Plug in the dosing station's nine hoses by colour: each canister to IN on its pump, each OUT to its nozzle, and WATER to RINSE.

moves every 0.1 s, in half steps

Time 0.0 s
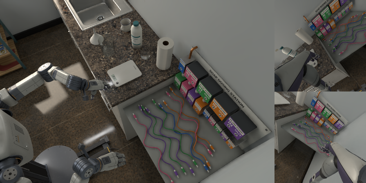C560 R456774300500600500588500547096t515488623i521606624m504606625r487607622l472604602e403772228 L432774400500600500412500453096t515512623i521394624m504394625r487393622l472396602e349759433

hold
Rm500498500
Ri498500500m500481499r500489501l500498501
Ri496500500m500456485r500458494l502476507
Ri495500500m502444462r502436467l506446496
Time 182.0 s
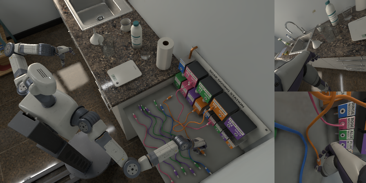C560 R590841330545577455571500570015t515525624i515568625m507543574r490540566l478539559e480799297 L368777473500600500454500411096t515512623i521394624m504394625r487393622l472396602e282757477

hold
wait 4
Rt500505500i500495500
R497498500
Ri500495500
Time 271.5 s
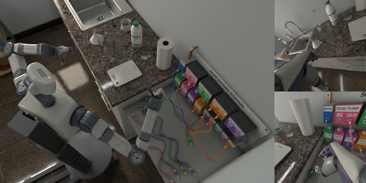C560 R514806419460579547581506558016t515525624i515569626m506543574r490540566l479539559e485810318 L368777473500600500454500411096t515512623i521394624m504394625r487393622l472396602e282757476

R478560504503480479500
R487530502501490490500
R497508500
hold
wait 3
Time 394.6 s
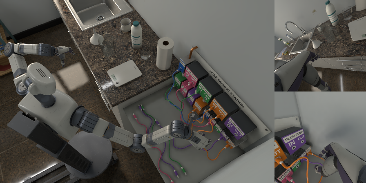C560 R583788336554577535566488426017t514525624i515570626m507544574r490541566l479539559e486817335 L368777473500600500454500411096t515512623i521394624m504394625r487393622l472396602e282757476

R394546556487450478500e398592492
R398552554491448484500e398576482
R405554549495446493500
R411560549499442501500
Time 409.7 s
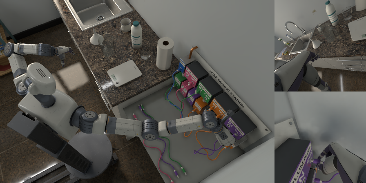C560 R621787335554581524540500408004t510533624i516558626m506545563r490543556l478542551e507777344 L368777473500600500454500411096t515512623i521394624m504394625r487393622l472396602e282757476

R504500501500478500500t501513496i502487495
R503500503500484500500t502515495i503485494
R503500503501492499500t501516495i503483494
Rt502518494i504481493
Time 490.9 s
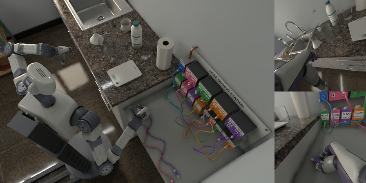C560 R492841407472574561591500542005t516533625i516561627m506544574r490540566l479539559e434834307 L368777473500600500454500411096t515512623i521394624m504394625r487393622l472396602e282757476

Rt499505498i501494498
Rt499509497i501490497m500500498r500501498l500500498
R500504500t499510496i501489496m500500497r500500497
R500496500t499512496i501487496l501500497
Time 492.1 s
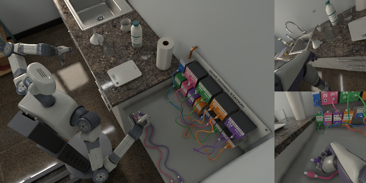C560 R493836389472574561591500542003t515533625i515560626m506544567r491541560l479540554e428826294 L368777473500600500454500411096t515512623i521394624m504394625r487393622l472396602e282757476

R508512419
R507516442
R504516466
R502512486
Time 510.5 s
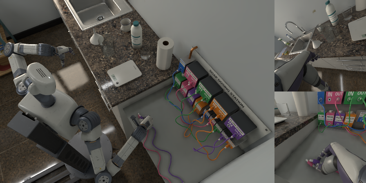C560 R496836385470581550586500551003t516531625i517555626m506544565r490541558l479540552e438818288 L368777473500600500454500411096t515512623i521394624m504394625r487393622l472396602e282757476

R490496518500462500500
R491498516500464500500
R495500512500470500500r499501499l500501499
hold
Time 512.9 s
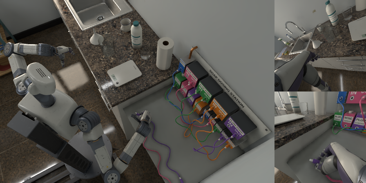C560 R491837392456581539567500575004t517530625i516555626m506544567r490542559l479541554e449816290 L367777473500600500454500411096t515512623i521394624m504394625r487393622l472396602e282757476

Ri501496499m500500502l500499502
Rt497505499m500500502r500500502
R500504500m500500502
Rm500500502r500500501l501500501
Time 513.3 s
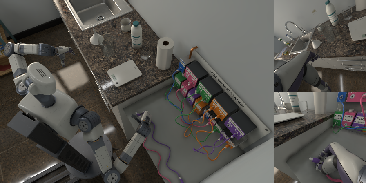C560 R491839392456581539567500575004t514531625i516556626m506544569r490541562l478540556e448817290 L368777473500600500454500411096t515512623i521394624m504394625r487393622l472396602e282757476

Rt500504499
Rr500499501
hold
Rt500502499i500498499
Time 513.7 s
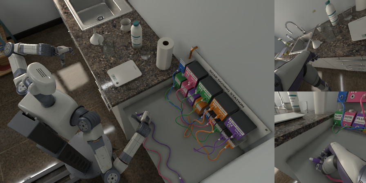C560 R491839392456581539567500575004t514531625i516556626m506544570r490541563l479540556e448817290 L368777473500600500454500411096t515512623i521394624m504394625r487393622l472396602e282757476

R499500499t499500500i500501500r500501499
Rt500498500i500502500
Rt500496500i500504500
hold
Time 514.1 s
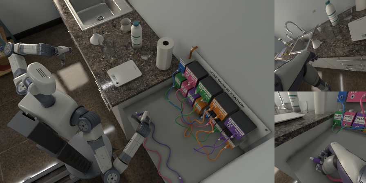C560 R491839392456581539567500575007t514529625i516558626m506544570r490541562l479540556e448817290 L368777473500600500454500411096t515512623i521394624m504394625r487393622l472396602e282757476

Rt500498500
Rt500502500i499504500m500500501r500499501l500500501
Rt501504500i499503500m500500502r500500502l500500502
Ri499502500m500500502r500500502
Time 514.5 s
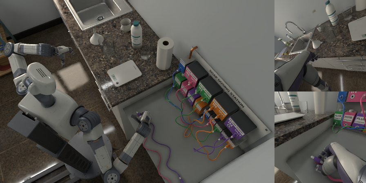C560 R491839392456581539567500575010t514528625i516562626m506544571r490541563l479540557e448816290 L368777473500600500454500411096t515512623i521394624m504394625r487393622l472396602e282757476

R499498499m500500502r500500502l500500502
R497498500m500500502
R494496500t500501500r500499501
Rr500499501
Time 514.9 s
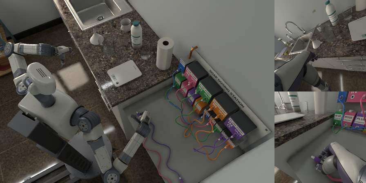C560 R491838392456581539567500575008t515530625i515563626m506544574r490541565l478539559e448816290 L368777473500600500454500411096t515512623i521394624m504394625r487393622l472396602e282757476

R497498500
Rr500500501
hold
hold
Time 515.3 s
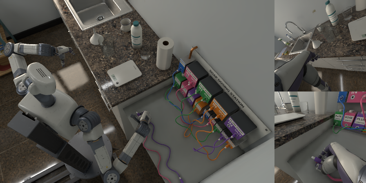C560 R490838392456581539567500575007t515531625i515563626m506544574r490540566l478540559e448816290 L368777473500600500454500411096t515512623i521394624m504394625r487393622l472396602e282757476

hold
R501500499500506500500t500506500i501493500
R503500497500512500500
R501500499500512500500t500506500i501492500
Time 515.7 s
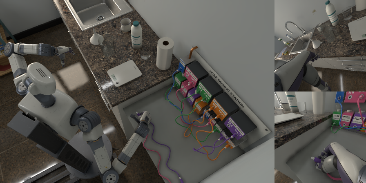C560 R490838392458581541569500572004t515533625i516561627m506544574r490540566l478540559e446817289 L368777473500600500454500411096t515512623i521394624m504394625r487393622l472396602e282757476

Rt501506498i501493497
R500500500t501514495i502485494m500500497r500500498l500500498
Rt503521492i504479491r500500497
Rt503522491i504479491m500500497l501500497
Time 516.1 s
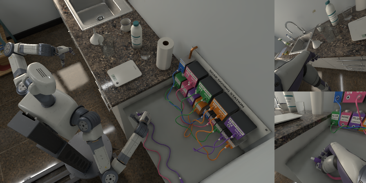C560 R490838392459581542571500570002t515534625i518559626m506544572r490540564l478540557e445817289 L368777473500600500454500411096t515512623i521394624m504394625r487393622l472396602e282757476

Rt503522491i503479491m500500497r500500497
R500492500t503521492i501478491m500500497r500500497l501501498
R501484501m500500497l501501498
R507476501m500500497r500500497l500500498
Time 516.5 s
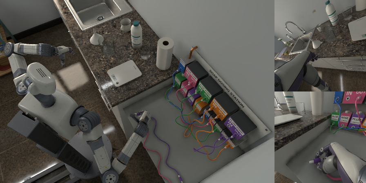C560 R491836392459581542571500570000t511538623i529554625m506544568r490540561l479540555e446817289 L368777473500600500454500411096t515512623i521394624m504394625r487393622l472396602e282757476

R511472502t507520493i492480491m500500497l500500498
R510478501t511515494i492483491m500500497r500501497l500500498
Rt509509497i496490495m500500497l500501498
Ri498490495r500501498l500501498
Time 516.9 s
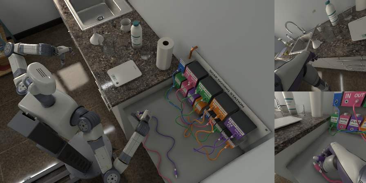C560 R492832392459581542571500570000t509545621i518546622m506544564r490541558l479541552e449816289 L368777473500600500454500411096t515512623i521394624m504394625r487393622l472396602e282757476

Rt507509497m500501498r499501498
Rt508511496l500501499
Rr499501499
Rr500502499
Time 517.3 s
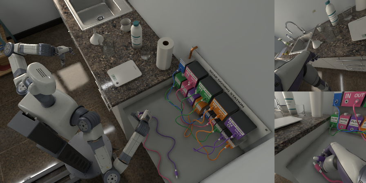C560 R492832392459581542571500570000t508546620i518546622m506545563r490542556l478542551e449816289 L368777473500600500454500411096t515512623i521394624m504394625r487393622l472396602e282757476

R503502508500508500500
R508506524500522500500
R511510539500536500500
R513512549500546500500
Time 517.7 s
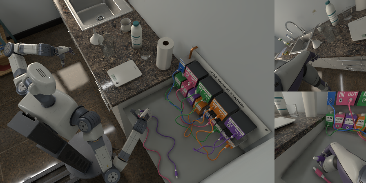C560 R494834397467581548582501557000t508546620i518546622m506545563r490543556l478542551e448819292 L368777473500600500454500411096t515512623i521394624m504394625r487393622l472396602e282757476

R514512547500550500500
R511512539500550500500
R507512528500550500500
R503512521499550499500
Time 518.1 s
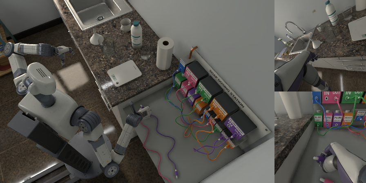C560 R497837405485581557597501525000t508546620i518546622m506545563r490543556l478542551e444830303 L368777473500600500454500411096t515512623i521394624m504394625r487393622l472396602e282757476

R502512518499550499500
R501510517501546499500
R501514511500540500500
R499516507499532499500
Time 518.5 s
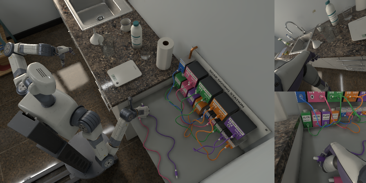C560 R498839408503581559600501494000t508546620i518546622m506545563r490543556l478542551e434840317 L368777473500600500454500411096t515512623i521394624m504394625r487393622l472396602e282757476

R499514501499522499500
hold
R500504500
R500502500
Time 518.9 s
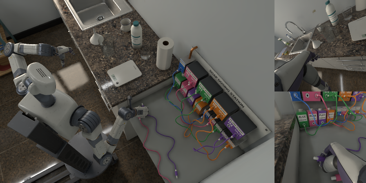C560 R498840408507581558599500487000t508546620i518546622m506545563r490543556l478542551e429842322 L368777473500600500454500411096t515512623i521394624m504394625r487393622l472396602e282757476

hold
Rt508510497
Rt508503499i500499499m500500502r500499502l500499501
Rt507490503i498512503m500499503r500499503l501499502
Rt507481504i497521504m500499509r500497508l501498507
Rt507479504i497522503m500499506r500498506l500498505
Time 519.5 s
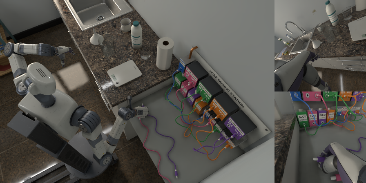C560 R498841408507581558599500488000t512538623i517555624m506544567r490542559l479541554e429842321 L368777473500600500454500411096t515512623i521394624m504394625r487393622l472396602e282757476

Rt504485502i498514501l500499503
Rt501494500m500500502r500500502l500500502
Rt500499500i500501500m500500502r500500502
Ri500499500r500500502
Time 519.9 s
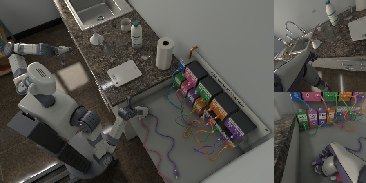C560 R498841408507581558599500488016t515525624i515569625m507544572r490540565l478540558e429842321 L368777473500600500454500411096t515512623i521394624m504394625r487393622l472396602e282757476

Ri500499500m500500502r500500502l500500501
hold
Rm500500502
Rl501499501
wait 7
R509476502
R516452506499496499500
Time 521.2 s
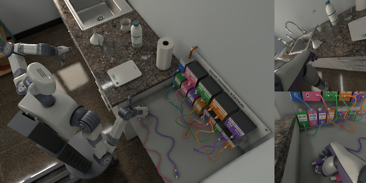C560 R498839408507581558599500487016t515525624i515569625m507544574r490540566l479539560e431842322 L368777473500600500454500411096t515512623i521394624m504394625r487393622l472396602e282757476

R520446507498480493500
R520458505496462486500
R514470499496450480500e561456429
R508478497497446479500
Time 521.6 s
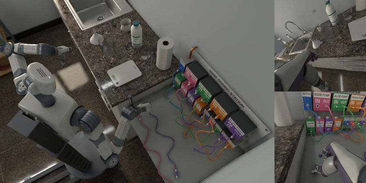C560 R502830409501582557599491510016t515525624i515569625m507544574r490540566l479539560e443837317 L368777473500600500454500411096t515512623i521394624m504394625r487393622l472396602e282757476

R503482497497446479500
R503482497497446479500
R503484497497446479500
R501488496499446477500
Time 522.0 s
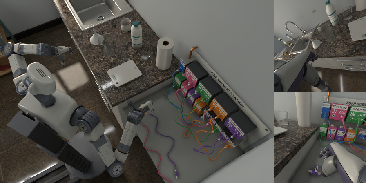C560 R502827409492584553586478546016t515525624i515568625m507544574r490540566l479539560e453825302 L368777473500600500454500411096t515512623i521394624m504394625r487393622l472396602e282757476

R500492497501448474500
R499496499507450471500
R497498497511450470500
R498500496511450470500e529436464
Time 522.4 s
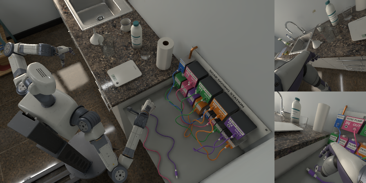C560 R502826408490584553558462572016t515525624i515568625m507544574r490540566l479539560e460811291 L368777473500600500454500411096t515512623i521394624m504394625r487393622l472396602e282757476

R500500497510452468500
R500502497510452468500
R499502499511452470500
R499498499511452470500
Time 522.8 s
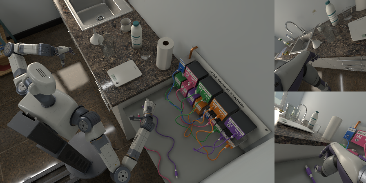C560 R502826407490584554527450582016t515525624i515568625m507544574r490540566l479539560e464806290 L368777473500600500454500411096t515512623i521394624m504394625r487393622l472396602e282757476

R497498497512452468500
R497500497514452467500
R496502499517452466500
R496502499517454466500
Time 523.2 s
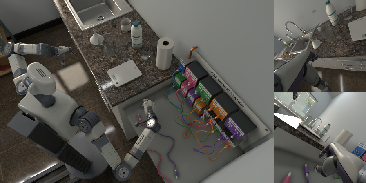C560 R501826407490580559482440578016t515525624i515568625m507544574r490540566l479539560e465813297 L368777473500600500454500411096t515512623i521394624m504394625r487393622l472396602e282757476

R497502497517454466500
R499504499515454465500
R499504499515454465500
R500502497517454466500e536494529
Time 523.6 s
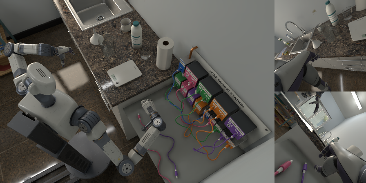C560 R501826407490576564445442560016t515525624i515568625m507544574r490540566l479539560e469816304 L368777473500600500454500411096t515512623i521394624m504394625r487393622l472396602e282757476

R500502497517454466500
R500502497515454465500
R499504499515456465500
R499504499515456465500
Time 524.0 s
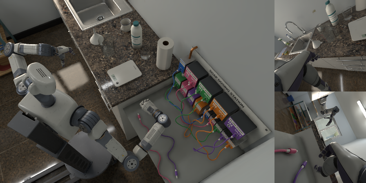C560 R500826407486571569417454531016t515525624i515568625m507544574r490540566l479539560e477815310 L368777473500600500454500411096t515512623i521394624m504394625r487393622l472396602e282757476

R500504500517456466500
R500502500517456466500
R499502499517458466500e531478522
R499502499515458465500
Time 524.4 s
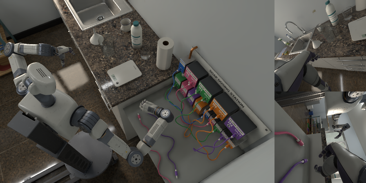C560 R500827407481567572403474499016t515525624i515568625m507544574r490540566l479539560e483812315 L368777473500600500454500411096t515512623i521394624m504394625r487393622l472396602e282757476

R499504499515458465500
R500510500515460468500
R500530500511470475500
R500548500505482486500
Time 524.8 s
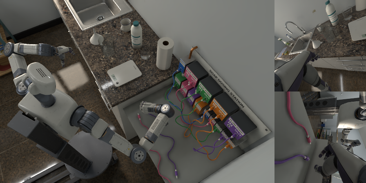C560 R500829406477565573404497472016t515525624i515568625m507544574r490540566l479539560e487809319 L368777473500600500454500411096t515512623i521394624m504394625r487393622l472396602e282757476

R499538499503492494500
R500516500
hold
hold
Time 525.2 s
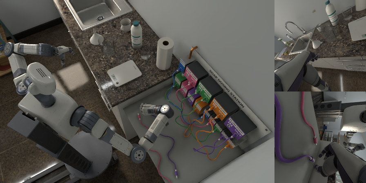C560 R499834406476564572405500468016t515525624i515568625m507544574r490540566l479539560e486811319 L368777473500600500454500411096t515512623i521394624m504394625r487393622l472396602e282757476

hold
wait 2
R500514500500494500500
R501528501500490500500
R501534501
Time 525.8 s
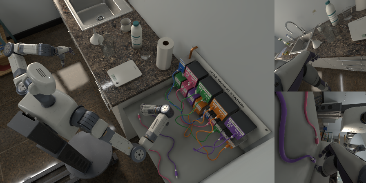C560 R499837406473564572406500465016t515525624i515568625m507544574r490540566l479539560e486811321 L368777473500600500454500411096t515512623i521394624m504394625r487393622l472396602e282757476

R501530501
R500522500
R500514500
hold
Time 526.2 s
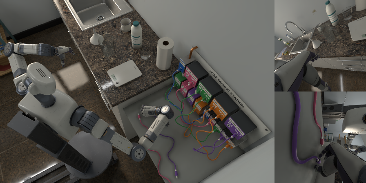C560 R500841407472564571407500464016t515525624i515568625m507544574r490540566l479539560e486813322 L368777473500600500454500411096t515512623i521394624m504394625r487393622l472396602e282757476

hold
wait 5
R501502499t500505500i500496500
R501504499
Rt500505500i500495500
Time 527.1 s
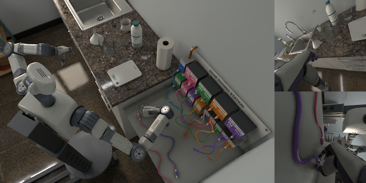C560 R500842406473564571407500464012t514528624i515567625m507544574r490540566l479539560e485813322 L368777473500600500454500411096t515512623i521394624m504394625r487393622l472396602e282757476

Rt501505500i501495500
Rt501505500i501494500
Rt501505500i501494500
Rt501505500i501493500
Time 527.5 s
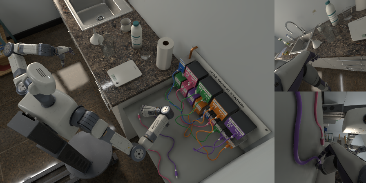C560 R500842406473564571407500464006t515533625i515564626m507544574r490540566l479539560e485813322 L368777473500600500454500411096t515512623i521394624m504394625r487393622l472396602e282757476

R500504500t500505500i501492500
Rt500505499i501492498
R500500500t502514495i503483494m500500498r500500498l500501498
R500478503499502499500t503523490i505475488m500500497r500500497l500500497
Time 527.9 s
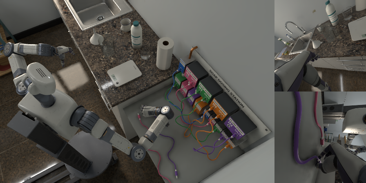C560 R499842406472564571407500464003t515534625i515561626m507544574r490540566l479539559e485813322 L368777473500600500454500411096t515512623i521394624m504394625r487393622l472396602e282757476

R502456504497506495500t503526489i505473488l501500497
R505454512495522485500t502519493i503482493m500500497r500500497l501500497
R508468518492540476500t501515495i502485495m500500497r500500497e494484462
R511478521490548472500t502518493i503483493m500500497l500500498
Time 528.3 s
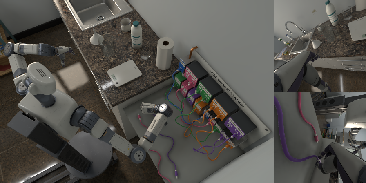C560 R501835409489569571403507478002t515534624i515560626m507544570r490540562l479539556e486810317 L368777473500600500454500411096t515512623i521394624m504394625r487393622l472396602e282757476

R520482520490550469500t502521492i504480492m500500497r500500497l500500498
R528482517491550471500t502523491i504477490m500500497l500500498
R532478512491550471500t502525490i504475489m500500497r500501497l500501498
R539474508491550471500t502521492i500478491m500500497l500501498
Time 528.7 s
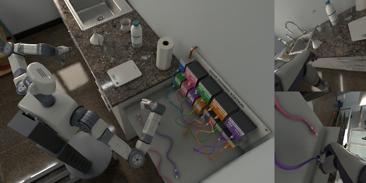C560 R508831412528573563404527511000t512537623i523559626m507544566r490540559l479539553e484807312 L368777473500600500454500411096t515512623i521394624m504394625r487393622l472396602e282757476

R543472503491550471500t506512496i495486494m500500497r500501498
R548468500491550474500t510508498i498488496m500500497r499501498l500501499
R552464496491552474500t510510497i501489496m500501498l500501499
R558460493491552474500t506511496r499501499
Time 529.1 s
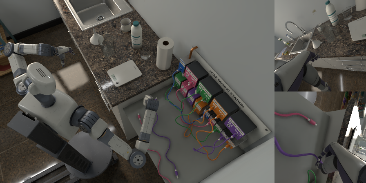C560 R519824411561567542421546540002t517534624i516560626m507544563r490541557l478541552e487802311 L368777473500600500454500411096t515512623i521394624m504394625r487393622l472396602e282757476

R559458488490552472500t502513496i502488496r500502499l500501499
R563454484490552472500t499512497i502490497
R567454482491550474500
R576464490492542479500t499511496
